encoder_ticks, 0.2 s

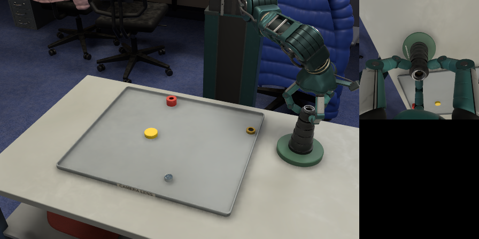R joints -34 45 54 40 -108 83, 465 339 134, 0 0 -100, 78 -63 0, 38, tips 0 -26 136, 24 14 136, -25 14 137. Torso joints 822. Base. Camera 1368 308 755, -75 -28 -60, -34 94 -1
1664,2558,2662,2506,821,2987,38,0,-26,136,24,14,136,-25,14,137,822,0,0,2048

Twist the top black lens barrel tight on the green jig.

1665,2473,2830,2495,950,3269,22,0,-24,134,19,11,133,-18,10,133,822,0,0,2048
